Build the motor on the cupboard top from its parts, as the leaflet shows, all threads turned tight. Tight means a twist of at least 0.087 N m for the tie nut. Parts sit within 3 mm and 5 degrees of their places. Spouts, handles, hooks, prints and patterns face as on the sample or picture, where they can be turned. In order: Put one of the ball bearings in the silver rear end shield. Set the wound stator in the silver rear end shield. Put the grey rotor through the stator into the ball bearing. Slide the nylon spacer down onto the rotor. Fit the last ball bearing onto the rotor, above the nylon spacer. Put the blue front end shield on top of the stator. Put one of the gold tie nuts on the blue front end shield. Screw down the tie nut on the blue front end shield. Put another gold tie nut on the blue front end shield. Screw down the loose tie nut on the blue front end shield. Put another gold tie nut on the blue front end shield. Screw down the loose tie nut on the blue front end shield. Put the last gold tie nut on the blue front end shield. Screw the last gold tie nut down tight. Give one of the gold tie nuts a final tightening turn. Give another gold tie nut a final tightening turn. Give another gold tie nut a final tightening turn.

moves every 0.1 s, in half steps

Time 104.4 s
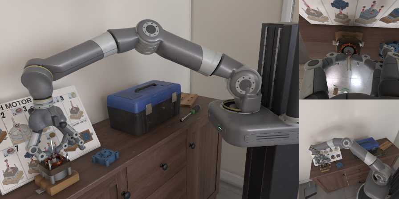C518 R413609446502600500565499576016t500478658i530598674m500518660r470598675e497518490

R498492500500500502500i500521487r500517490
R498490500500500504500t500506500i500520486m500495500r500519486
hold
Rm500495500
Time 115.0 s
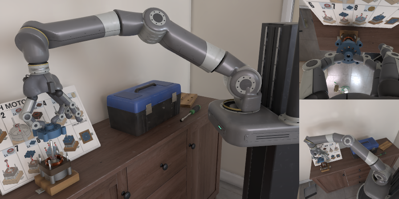C518 R413583446501600500565500576023t500474659i530594676m500520660r470597675e503508488

R498510498
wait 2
R500498502
hold
R500502500
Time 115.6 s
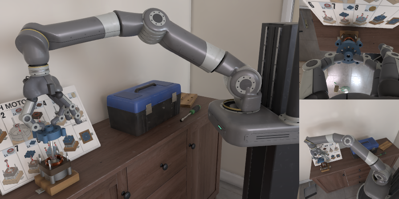C518 R413583446500600500565500576023t500474659i530594676m500520660r470595676e502509488

R500518500502502500500
R500534500
R500532498
R502524500
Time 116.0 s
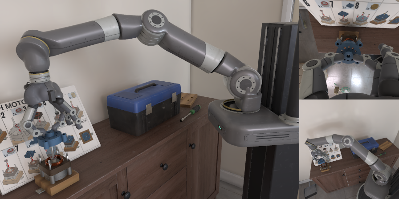C518 R413589446500600501566499575023t500474659i530594676m500520660r470595676e502510488

R502520500
R500520500
R500522500
R500522500
